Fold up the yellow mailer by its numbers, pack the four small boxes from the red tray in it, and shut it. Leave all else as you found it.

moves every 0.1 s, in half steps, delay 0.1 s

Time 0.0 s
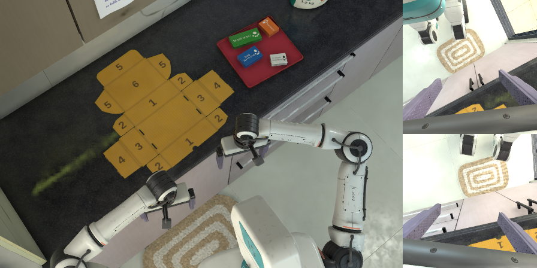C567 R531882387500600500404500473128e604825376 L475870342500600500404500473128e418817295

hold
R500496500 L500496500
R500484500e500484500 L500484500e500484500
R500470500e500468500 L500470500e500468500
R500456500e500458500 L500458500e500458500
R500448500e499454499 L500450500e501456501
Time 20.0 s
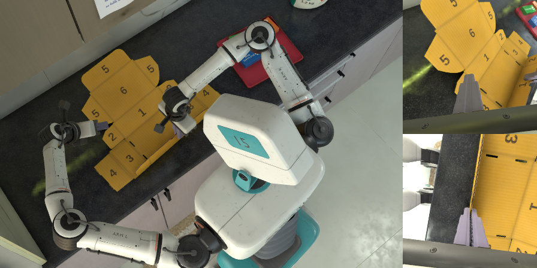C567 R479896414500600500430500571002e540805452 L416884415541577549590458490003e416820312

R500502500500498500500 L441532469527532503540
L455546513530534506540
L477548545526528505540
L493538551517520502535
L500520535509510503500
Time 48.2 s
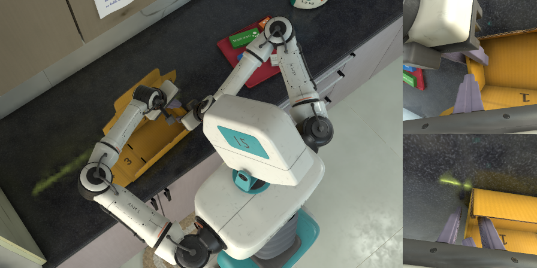C567 R484901436463586534429497430036e557813462 L480887441532588536436547439000e429816348

L465458464510498490500
R500500500497500497500 L440456432507498490500
R497498503487500485500 L431462410497494492500
R496492504477498472500 L434470404489490495500e470482403
R495488506471498467500 L447476417486490498500
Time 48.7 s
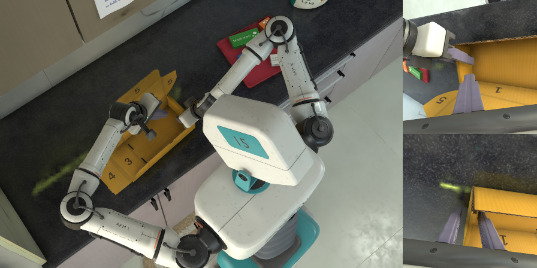C567 R483900437473593525429498430036e558811462 L465877423536585539443553437000e419815325

R496488504469500466500 L460482432487492499500
R496490504469500466500 L478490462
R496492502469500468500 L493498487496498499500
R500496500481498479500
hold
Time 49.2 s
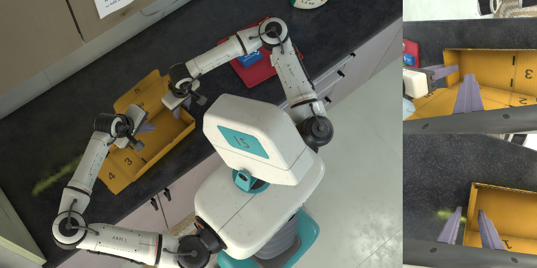C567 R482897438500600500429500430036e552812460 L460874414535586536446550432000e417813317

R501500499500500500500
hold
hold
hold
R500500497
R501498496
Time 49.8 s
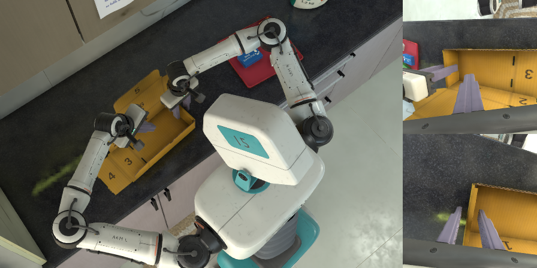C567 R482897437500600500429500430036e552812460 L460874414535587535446550432000e417813317

hold
L500500500
hold
hold
R500500500500502500464 L495506468496496493500
R500500503500504500500 L491510431492490485500
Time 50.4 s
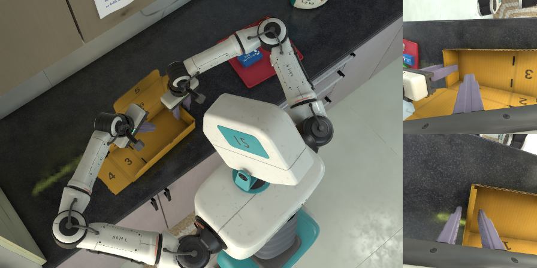C567 R482897437500600500429500430036e552812460 L459875411537586535448550431000e417814315

L486514404491486480500
L484518392488484478500e498526391
L484522389485482475500e508524389
R500500500e497494497 L487530394485484475500
L494560425490488482500
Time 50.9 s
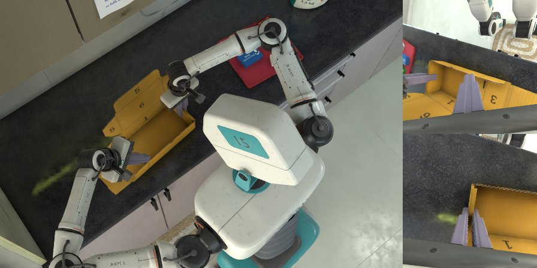C567 R482897437500600500428500431008e552812460 L455880383549581532471551419000e417821286

L502588460494492489500
R501504501 L505588491496498493500
R501508501 L504570507
R500512500 L503540508
R500514500
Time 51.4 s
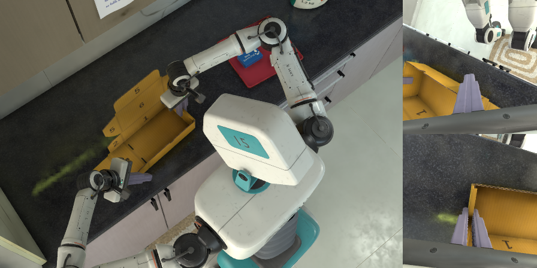C567 R482897437500600500428500431008e552812460 L456899379553579532476550417000e417828285

R501516501
hold
hold
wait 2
L497500503
hold
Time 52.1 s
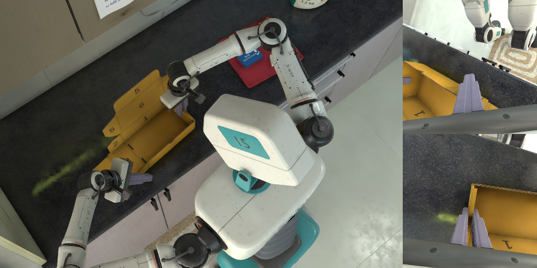C567 R482897437500600500428500431008e552812460 L456899379553579532476549416000e417828285

hold
hold
L486502503503500503500
L471502508506500505500
L457502522512502511500
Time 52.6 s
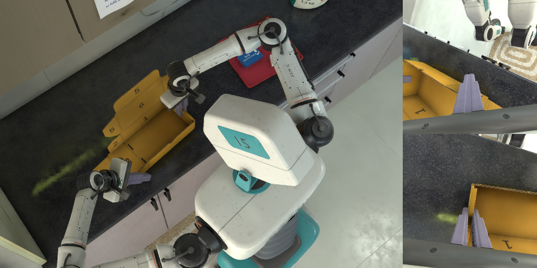C567 R482897437500600500428500431008e552812460 L453899380551579533475551418000e417828284

L453502538517506516500
L463500553519506518500e494498521
L476498563519504518500e494492530
L499498565520504519500
L520496560520504519500
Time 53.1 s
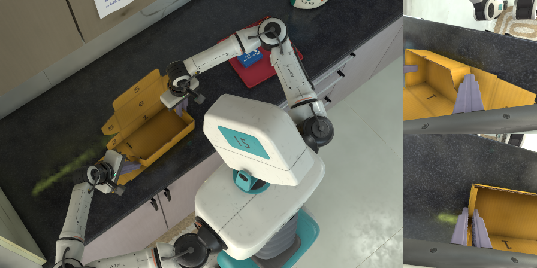C567 R482897437499600500427500432009e552811460 L446899394540580545462559429000e416828291

L541496547519504521500
L555496532518504519500
L544496517513504512500
L524498506507502507500
L510502501
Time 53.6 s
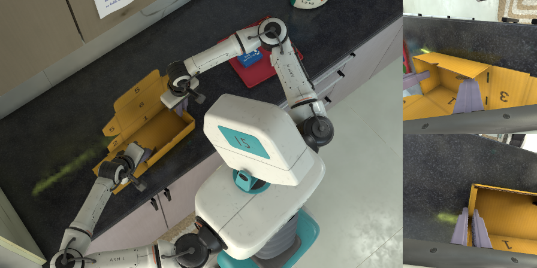C567 R482897437499600500428500431009e552812460 L456898401530578554451562439000e415827295

L494502497499500499500
L453494480487496485500
L410484462475492474500
L388484461472492471500
L385494471479494475500e500502508
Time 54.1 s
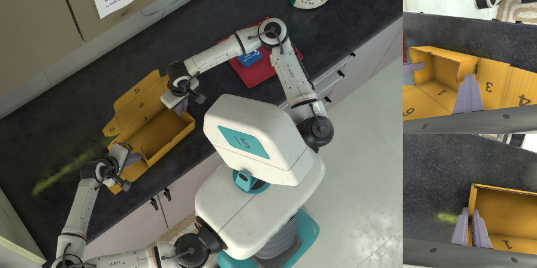C567 R482897437499600500428500431008e552812460 L440895395540580544463558428000e416827291

L384504495515502495500
L382508518546506513500
L401514541533504509500
L435512566506504500500
L491508577496504496500
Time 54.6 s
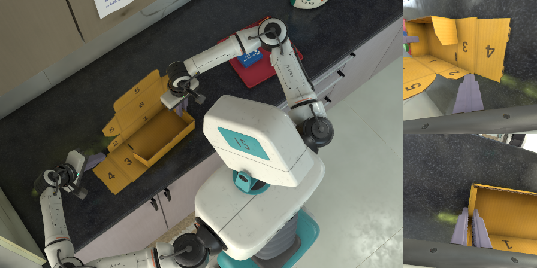C567 R482897437499600500428500431008e552812460 L414897401543571556462570440000e415834297

L533508564497500500500e496496554
L552506530503496506500
L556502496507494510500
L556502476512494511500
L557500474512494511500
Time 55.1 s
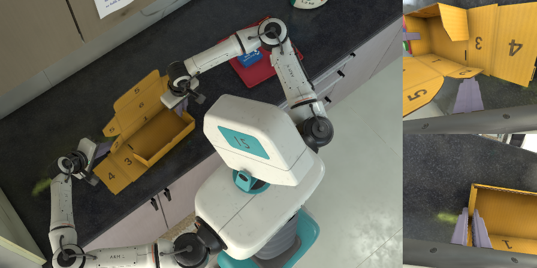C567 R482897437499600500428500431008e552812460 L426898407537571560460571442000e415833295

L560502485510496510500
L559502501512496508500
L553502517510496507500
L543500530509496508500
L532500541509496508500e493482537
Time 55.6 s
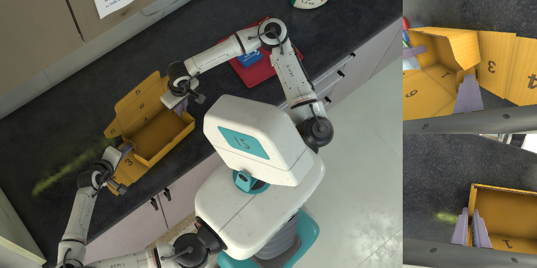C567 R482897437499600500428500430009e552812460 L440898408528567569456573447000e416831290

L523500546507496507500
L511500535507498504500
L503502520504498501500
hold
hold
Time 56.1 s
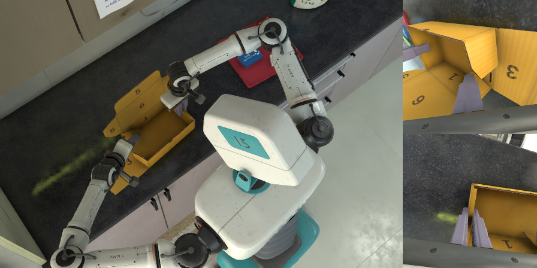C567 R482897437499600500428500431008e552812460 L444898415524564573455574450000e415828297

L499500501
L496498496
L481490471496502499500
L463482443489504498540
L453482428473510505540
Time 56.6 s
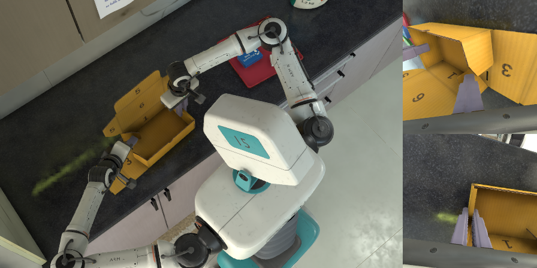C567 R482897437499600500428500431008e552812460 L440896409525567570455572447000e416828290

L450490422457514517540
L448494421445518523540e499450518
L445498421440518526535e497444544
L448502424439518530500
L451508429441518530500
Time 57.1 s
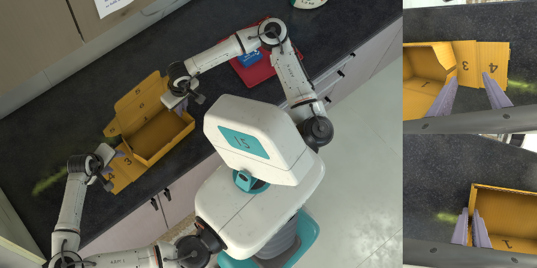C567 R482897437499600501428500431008e552811460 L426894387516595527434531431056e416817295

L462528450458512521500
L477544472478506512500
L490536488
hold
hold
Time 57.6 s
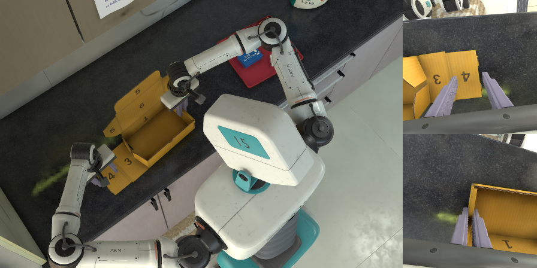C567 R482897437499600500428500431008e552811460 L421900380507600507428510431056e416815302

hold
L499514501
L497526503
L497528503499500499500
L500522503
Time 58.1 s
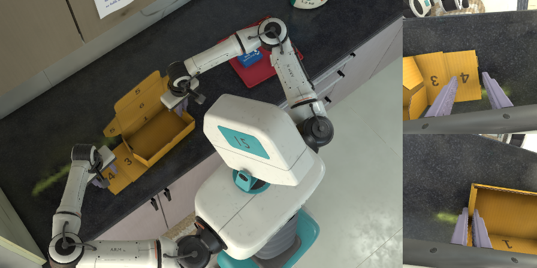C567 R482897437499600500428500431008e552811460 L420904380507600507428509431056e416817303

L503512506
L507504510
L512504514
L516504518
L512500514
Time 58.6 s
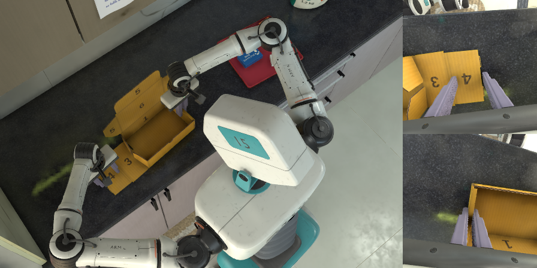C567 R482897437499600501428500431008e552811460 L422905382506600506428508431057e416817306

L509494508
L509488508e501490499
L507484510
L509480511
L510476512
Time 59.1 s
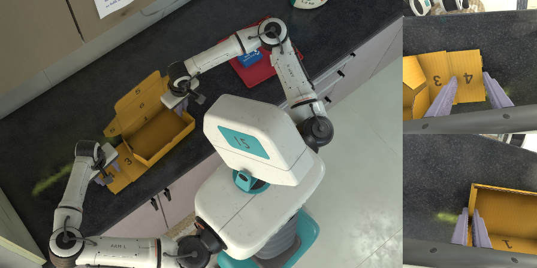C567 R482897437499600501428500431008e552811460 L422903382506600505428508431057e416815306

L515470517
L518468519
L520468522
L525470526
L529474527
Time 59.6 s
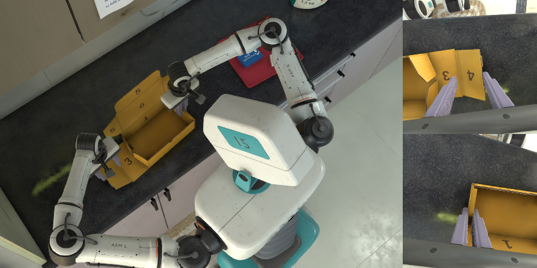C567 R482897437499600501428500431008e552811460 L425894385505600505428507431057e417812308

L531480529
L529488527
L526492525
L515486514
L499478499503500497470e502488489
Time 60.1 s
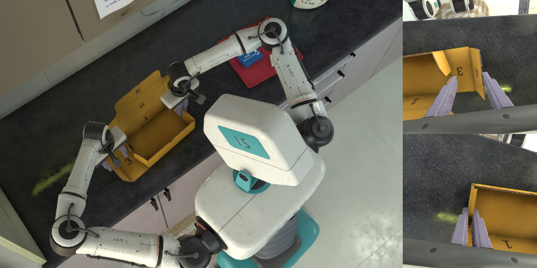C567 R482897437499600501428500431008e552811460 L431888390506600505428508431056e418809313

L472484465500498500500e500490462
L449502435496494504500
L435520420495490506500
L434530421492490506500
L447544439492492506500
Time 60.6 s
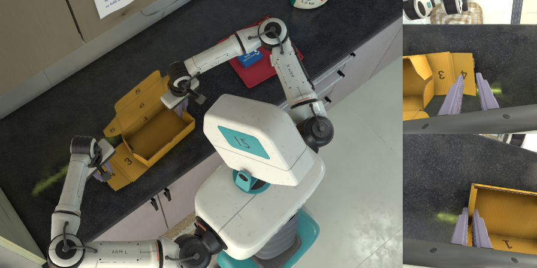C567 R482897437499600501428500431008e552812460 L418890374502600503432504427026e417811298

L462550461495492506500
L481534482
hold
L499502501497500500500
hold
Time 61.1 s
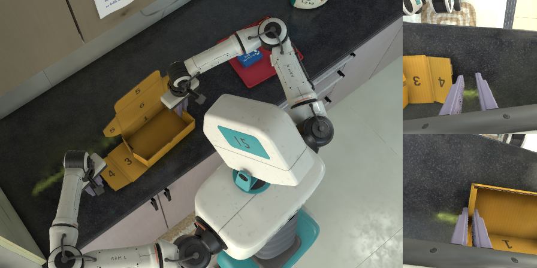C567 R482897437499600501428500431008e552811460 L413897368500600500435500424026e417814295

hold
L507530507e499500510
L513552515
L521520525
L526472530
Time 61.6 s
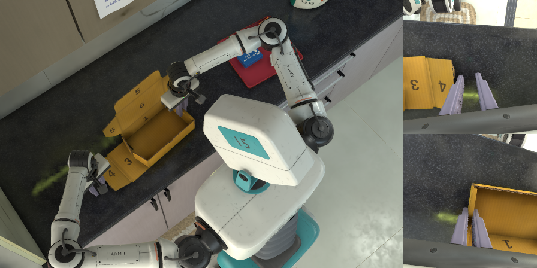C567 R482897437499600501428500431008e552812460 L416903371500600499435500424026e416814299

L534448534
L541448538501500499513
L541450538
L541452538500500500526
L542454540
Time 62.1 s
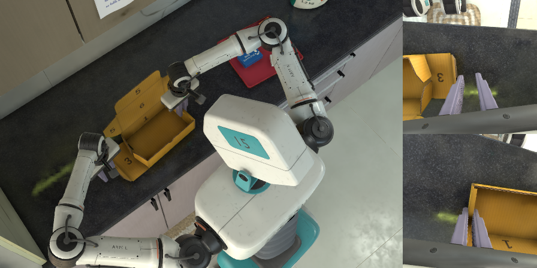C567 R482897437499600501428500431008e552812460 L426889380500600500435500424034e418808307

L544454544500500500528e513468542
L548466548e513474548
L551480551e514480552
L554498551
L551510551
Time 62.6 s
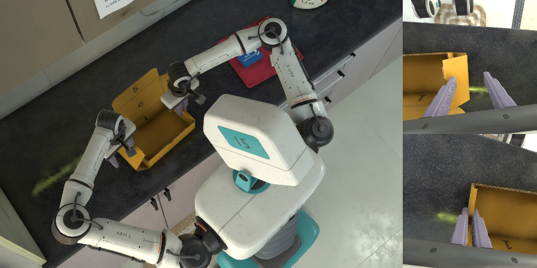C567 R482897437499600501428500431008e552812460 L439881393499600500435499424062e421802322

L542520543
L532526533
L519532521
L510534512
L506536505
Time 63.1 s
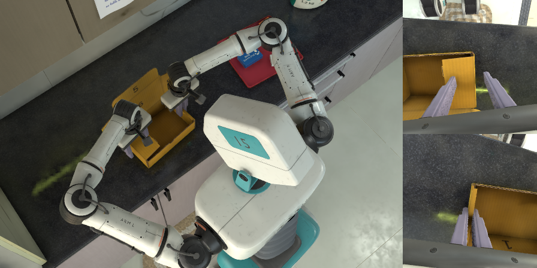C567 R482897437499600501428500431008e552812460 L448887401500600500435500424062e424805332

L501538501
L500540500
L494540497e497512503
L488536492
L485532486
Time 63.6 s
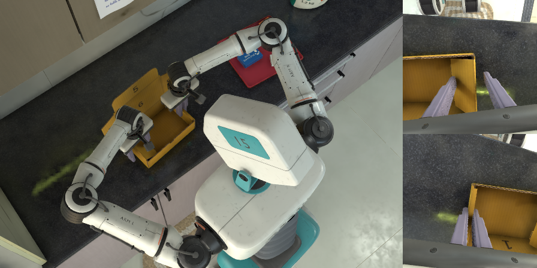C567 R482897437499600501428500431008e552812460 L447897400500600500435500424062e423808332

L481528482
L478522482502502504460
L481514488512512519460
L487510493521520539460
L494506497527514547500
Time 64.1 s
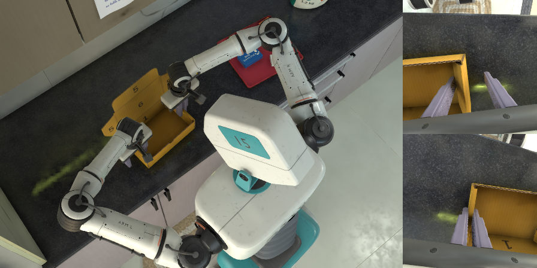C567 R482897437499600501428499431009e552812460 L444901398487598513429499430054e421807327

L496504496525506546460
L493504493519502538467
L493506493512500528500
L496506496503500517500
R509514508 L497506497
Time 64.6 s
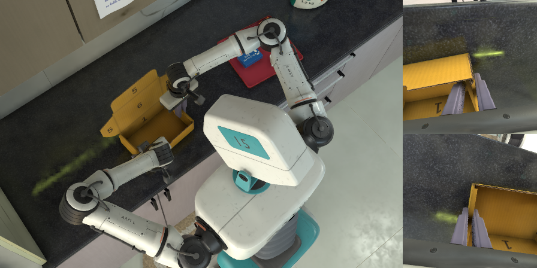C567 R481897436499600500428499430008e551812460 L445900399462587533427494432020e424805332

hold
L497506500496498504500
hold
hold
hold
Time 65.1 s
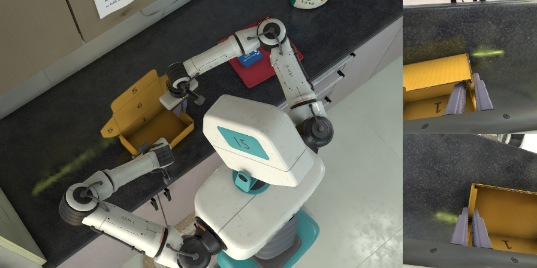C567 R481897436499600500428499430008e551812460 L445900399462587533427494431016e423805332

hold
hold
hold
hold
R507506507500502497517 L499510504496500504504
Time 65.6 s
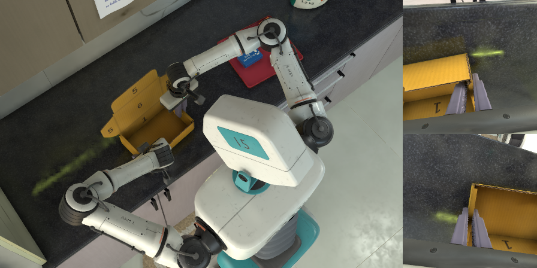C567 R481897437499600500428499430008e552812460 L445900399462587533427494431012e423805331

R507498507 L499514504
R506496505 L500514503495500506504
R501490501 L499514501
R500464500
R500434497496500502493
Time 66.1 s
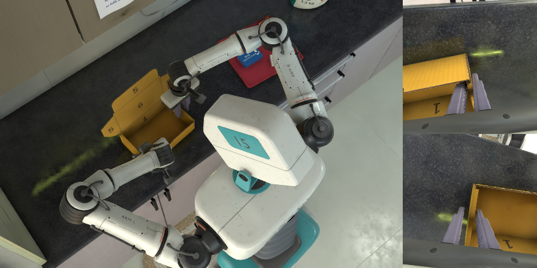C567 R483893437500600501428500431025e553810460 L445900399461586532427493432012e424805332

R487424488486500515500
R472432477474500528500
R457456467459498544500e570528525
R444478461449498557500
R438490458445498561493
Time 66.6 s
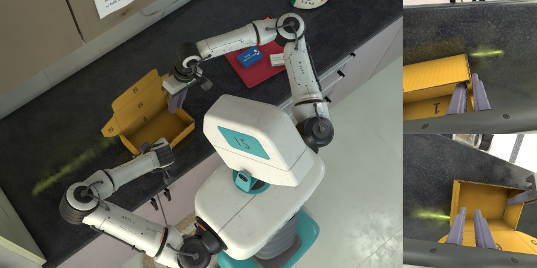C567 R474878430469591473435459436018e568814464 L445900399461586532427493432011e424805332

R435496455448500558500
R422504446466500539496
R407514432485500516500e428526492
R400520422496500504497e400502483
R407526426e399504476
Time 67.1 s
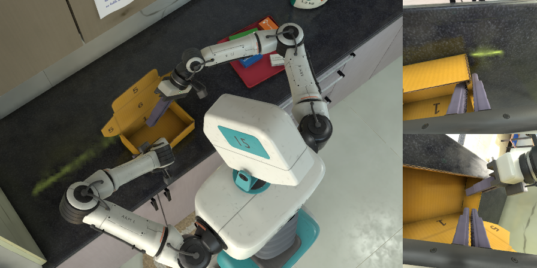C567 R452879413446569451452427451000e561828465 L445900399461586532427493432011e424805332

R432534444e421508475
R455538463e447512480
R480536484e474516489 L500514503
R494528497e494512497
R497522503e499512499 L499514501493500507500
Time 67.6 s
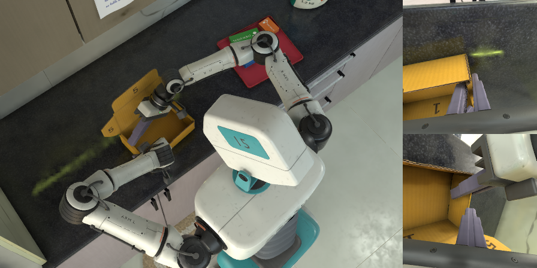C567 R441887404445568452452427451000e548831460 L445900399462586532427493432011e423805332

R499522501e499512499 L499514501488500513500
R500528503e499510499 L497516500484500517500
R500532503e499510499 L497516500481500520504
R499536501e494508497 L497516500479500522504
R499538501 L496516499478498523520
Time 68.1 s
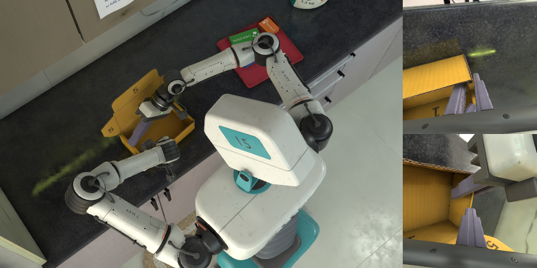C567 R441888404444567451454426452000e549833461 L445901398453585524429479433019e428804340

R499538501 L497516500481498520500
R502538504 L494502503489500514500
R499538501508502491500 L494502503500500503500
R499540501514502485500 L496500504508500494500
R500544500522500477500 L497496506516500483500
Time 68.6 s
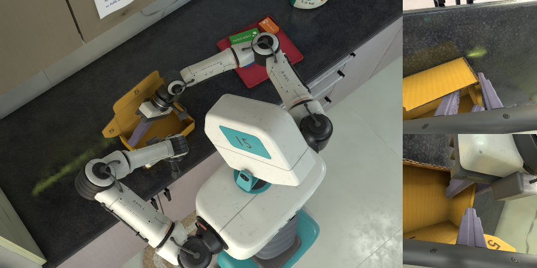C567 R441888404445569452452427451000e547831460 L445902398448583519430472434036e431805346

R503550503529500469500 L500494508525500474500
R503556506533502465500 L502496507527500471500e458504416
R506560508533504465500 L503498506526500472500
R509560511525502474500 L500498506516500483500
hold
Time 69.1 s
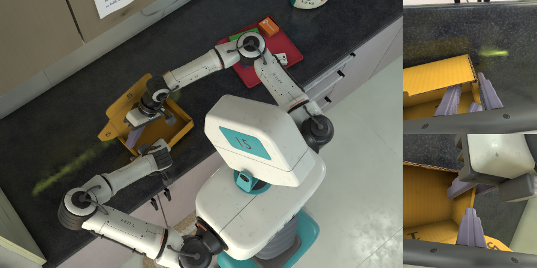C567 R439888402460586468439449440000e535819452 L446900399467586538427503431036e421807327

hold
R510560512510500490500 L497504503500500500500
hold
hold
hold
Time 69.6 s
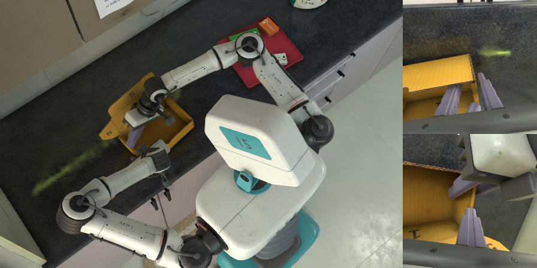C567 R440888403461586468438450439000e534819452 L446900399467586539427503431036e421807326

hold
L494504503
L492506503
hold
L494506503
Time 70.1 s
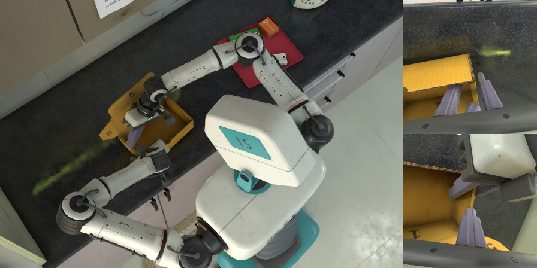C567 R440888403461586468438450439000e534819452 L446901399467586539427503431036e421807326

hold
hold
R506536508
R504514507
R501510501 L497502503
hold
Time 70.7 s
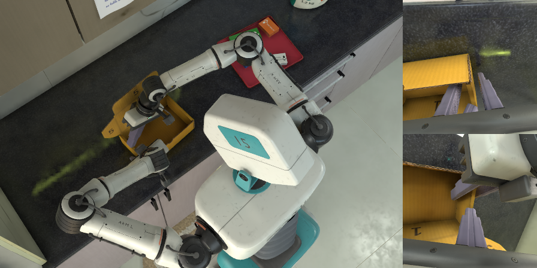C567 R440888404464588470437453438000e534817451 L445901400468586538427503431036e421807326

hold
hold
R502490504496500504500
R509472508492500509500 L500500500
R538458533490500510500e565492539
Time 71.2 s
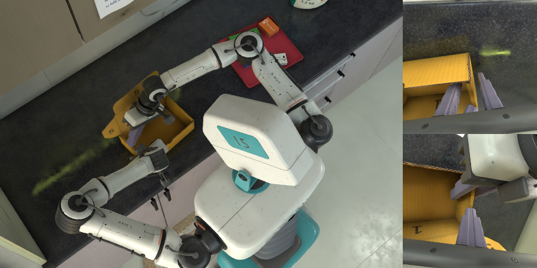C567 R441885404462586468438450440000e537817453 L445901400468586538427503431036e421807326

R570456557490502507500e598490551 L500498500497500497500
R591462567491506497500e606486545 L496498502484500488500
R598470562495510487500 L494494503471500478500
R586476551498510484500 L496490504467500471500
R568482539498508487500 L496488504465500470500
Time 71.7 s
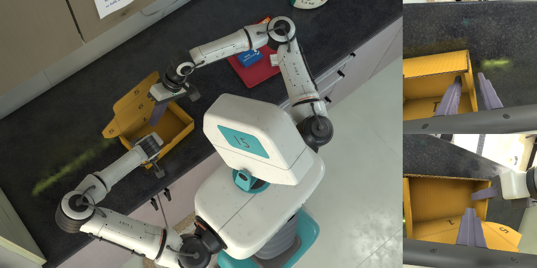C567 R463875420461586465433448447000e562813463 L444899400481596522428501431036e422804327

R539490523 L496490504465500470500
L499492504467502471500
L501496501480502481500
hold
hold
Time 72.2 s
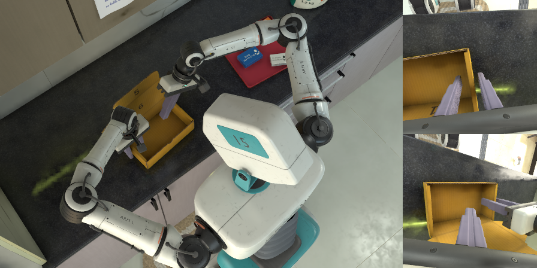C567 R468874423463586466431450448000e566813464 L444897401500600500427500431036e423807332

hold
hold
hold
L501498499
L503498497
L503498497
